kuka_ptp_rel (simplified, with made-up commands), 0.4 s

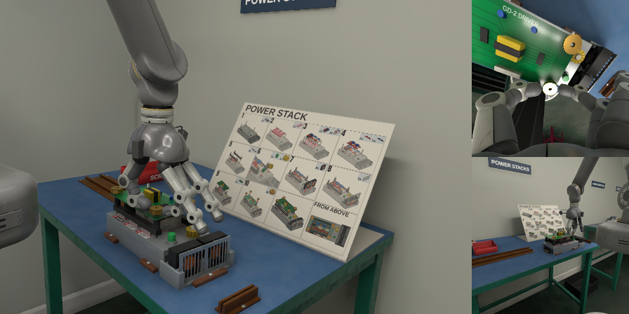R joints 30 11 16 140 -15 34 66, 386 -89 104, 0 0 -100, 11 -99 0, 29, tips 0 -27 158, 30 118 162, 0 25 160, -30 119 162. Torso joints 748. Base. Camera -133 -564 391, 84 49 -24, 52 -85 6

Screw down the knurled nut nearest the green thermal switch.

PTP_REL {A1 4.54, A2 0.50, A3 4.76, A4 -0.25, A5 -1.97, A6 0.48, A7 -31.06}
GRIP(15.4)
SET_thumb({thumb_x 0.0, thumb_y 6.6, thumb_z -2.0})
SET_index({index_x 0.0, index_y -5.0, index_z 4.3})
SET_middle({middle_x 0.0, middle_y -9.9, middle_z -3.9})
SET_ring({ring_x 0.0, ring_y -2.2, ring_z 3.3})
